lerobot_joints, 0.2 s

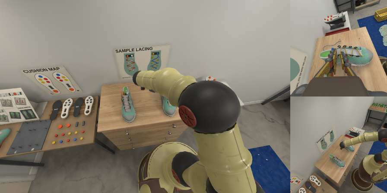R joints -18 -18 59 88 -51 65 143, 518 -43 1108, 19 -69 -70, -97 0 -26, 12. Torso joints 248. Camera 44 188 1729, 57 -9 -82, -16 -99 1
{"j1.pos": -18.0, "j2.pos": -17.9, "j3.pos": 59.4, "j4.pos": 87.7, "j5.pos": -51.4, "j6.pos": 65.4, "j7.pos": 142.9, "grip.pos": 9, "t1.pos": 248.1}

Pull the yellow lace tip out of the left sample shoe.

{"j1.pos": -20.0, "j2.pos": -12.6, "j3.pos": 59.8, "j4.pos": 83.8, "j5.pos": -52.5, "j6.pos": 71.6, "j7.pos": 147.4, "grip.pos": 9, "t1.pos": 248.1}
